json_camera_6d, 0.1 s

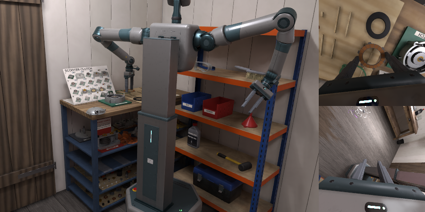R 506 14 1554, -64 75 -15, -76 -65 -2, 42. L -267 -144 2386, -4 96 28, -29 26 -92, 101. Base. Camera 1470, 4 -96 -28
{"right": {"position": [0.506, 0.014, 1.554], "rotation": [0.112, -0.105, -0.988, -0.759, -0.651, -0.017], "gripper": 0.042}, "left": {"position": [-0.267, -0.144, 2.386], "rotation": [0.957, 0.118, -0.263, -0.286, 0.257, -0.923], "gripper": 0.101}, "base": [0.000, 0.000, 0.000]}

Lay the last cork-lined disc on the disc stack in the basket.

{"right": {"position": [0.505, 0.015, 1.554], "rotation": [0.112, -0.102, -0.988, -0.758, -0.651, -0.018], "gripper": 0.043}, "left": {"position": [-0.292, -0.167, 2.328], "rotation": [0.958, 0.115, -0.264, -0.286, 0.256, -0.923], "gripper": 0.091}, "base": [0.000, 0.000, 0.000]}
